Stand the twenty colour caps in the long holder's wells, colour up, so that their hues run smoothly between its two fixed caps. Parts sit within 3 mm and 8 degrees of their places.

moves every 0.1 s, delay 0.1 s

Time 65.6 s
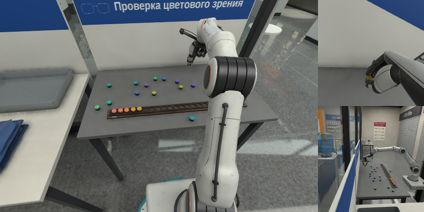C547 R551618460481598508536499593014t522548677i534582678m509585679r486561580l469560572e543551319

R502504489500483501500
R502506489499483500500
R501509489499483500500
R501512490500483500500
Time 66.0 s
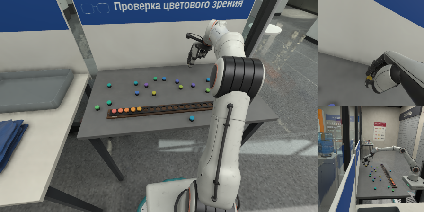C547 R552620455480598503511499599014t522548677i534582678m509585679r486561580l469560572e547551318

R501518491500486501500
R501522493499490501500
R501520495
R500514498500499501500
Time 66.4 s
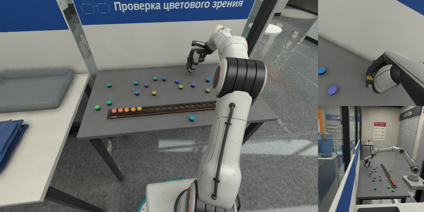C547 R553628452481598498490500599014t522548677i534582678m509585679r486561580l469560572e550553320

R500507499t501510498r499501499
R500504499t501508498i499496499m499493497
hold
Rt501509497l500499500
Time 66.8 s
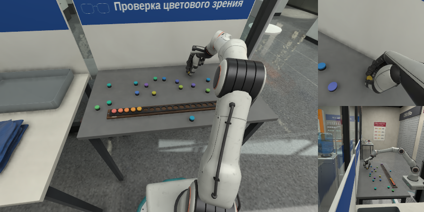C547 R553632451480598498489500599014t522548677i534582678m509585679r485561579l469560572e550553321

hold
Rr500499500
hold
R500500499
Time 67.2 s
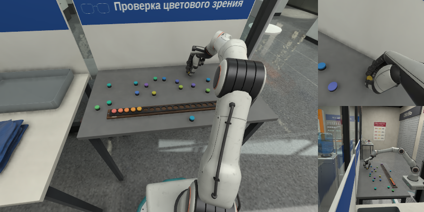C547 R553632451480598498489500599014t522548677i534582678m508585679r485561579l468559572e550553321

R500502499
R500503499
R500502499
R500499499
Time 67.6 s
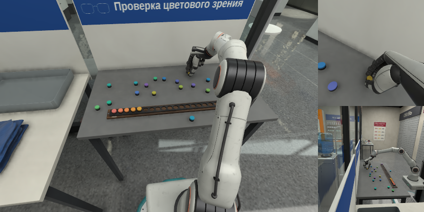C547 R553633451480598498489500599014t522547677i534581678m508585679r485560580l468559572e550553321

hold
Rt500510498r500501500
hold
hold
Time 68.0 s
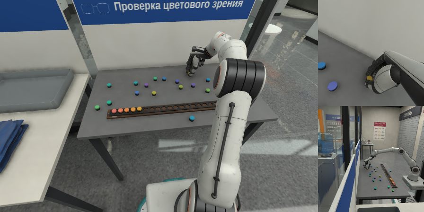C547 R553633451480598498489500599014t522547677i534581678m508585679r486561580l468559572e550553321

hold
Rt500506498i499498499m500496499
R499499499500501500500t500501500i500499500m500499500
Rt500499500i500501500m500501500
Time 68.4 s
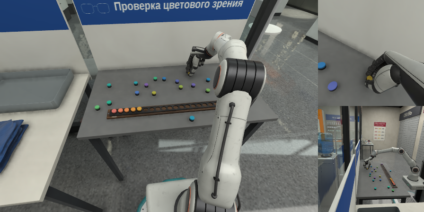C547 R553633451480598498489500599015t522547677i534582678m508585679r486561580l468559572e550553321

R500499499500501500500t500499500i500501500m500501500
R500499499500502500500t500498500i500502500m500502500
Rt500498500i500503500m500503500
R500499499500501500500t500494499i500509499m500507499r500499502l500499502
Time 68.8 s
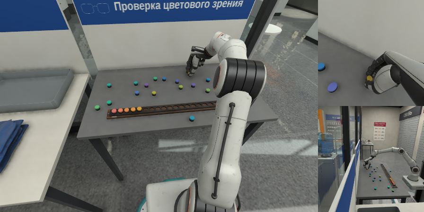C547 R553633451480598498491500600019t522545677i534583679m508587679r486561580l468559572e550553320

R500499499500501500500t500494499i500511499m500507499r500500505l502496504
R500493499i500508500r500499506l501498507
R500486499500499499500t499498500r500499504l501499504
R499475499501499497500r500496506l501500503
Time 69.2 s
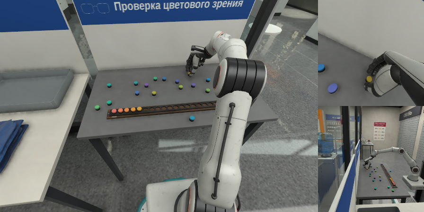C547 R553631451480598499492500600034t522539676i534594678m509594678r486560585l469556578e550552320

R499469499502499494500r500497505l501500502
R498476499503499490500r500499506l501500502
R498492499503499488500r500500503l500500502
R497509498503499490500r500500503l500500502
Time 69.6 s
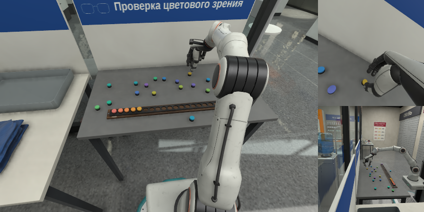C547 R553622451491600502491497600035t521538677i534594678m509594678r486557592l470556581e547550317

R498517498502499493500l500500503
R500517499501499496500
R500510500501499499500l501500502
hold
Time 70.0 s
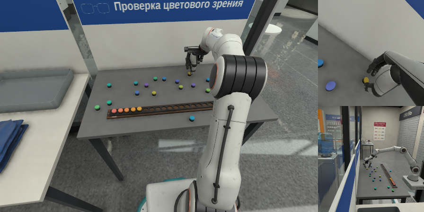C547 R553628451500600504489496599035t521538677i534594678m509594678r486557594l469556584e545548315

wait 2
R500499499
R500500499t500503500i500497500m500497500
R500506499t500505500i500494500m500495500
R499512498t500505500m500495500
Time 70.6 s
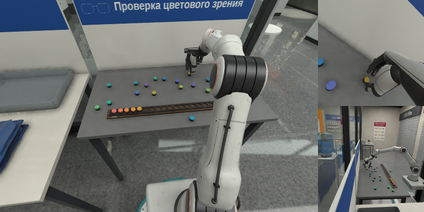C547 R553629451499600504489495599034t521539677i534594678m509594678r486557594l470556584e545548315

R499511498t500505500i499494500m500495500
R500505499t500504500i500494500m500495500
R500501499t500504500i500494500m500495500
Rt500504500i500494500m500495500
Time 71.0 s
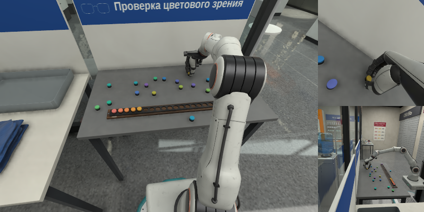C547 R553633451499600504489495599020t521545677i534586678m508587678r486557594l470556584e545548316

Rt500501500i500498500m500499500
Rt500505499i499498499m500499499r500500499l500500499
Rt501509497i499497498m500497498r500500496l500500497
Rt501511497i499495498m500495498l501501496
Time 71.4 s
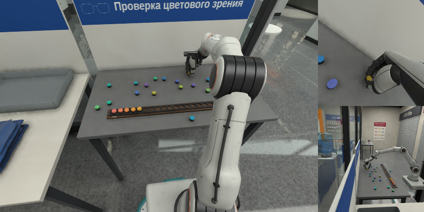C547 R552633451499600504489495599017t521546677i534583679m509585678r486557594l470556584e545548316

Rr500500496l501501496
Ri499494498r500500496l501501496
Rm500495498r500500496
Rt501510497r500501496l500501497
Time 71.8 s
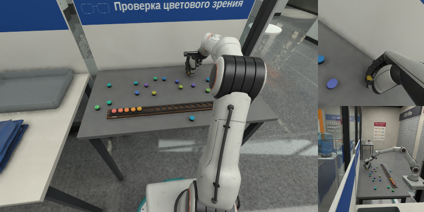C547 R552633451499600504489496599015t521547677i534583678m509584678r486557588l470557579e545548316

R500498499r500501496l500501497
R500490499
R498481498r500501496l500501497
R490474487
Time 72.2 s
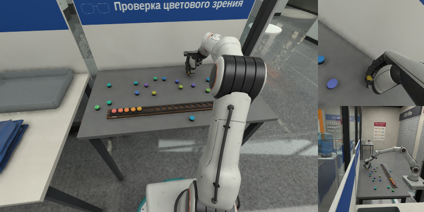C547 R552632451499600504489496599015t521547676i534583678m509584678r486558584l470558575e545548316

R480473475
R471478465r499502498l500501499
R467487461
R464494458
